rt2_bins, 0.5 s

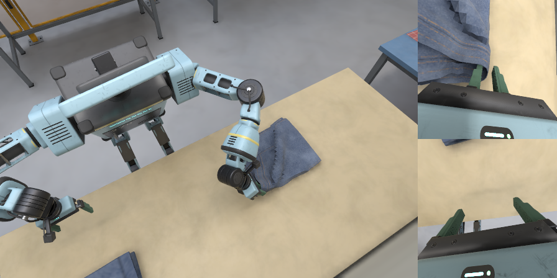R 401 -329 174, 0 6 -100, 2 -100 -6, 110. L 616 329 57, 30 55 -78, 95 -16 25, 22. Base. Camera 834 -3 1058, -46 23 -86, 50 87 -3

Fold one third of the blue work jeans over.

0 128 128 128 128 128 128 0 115 112 155 125 131 121 189 128 128 128
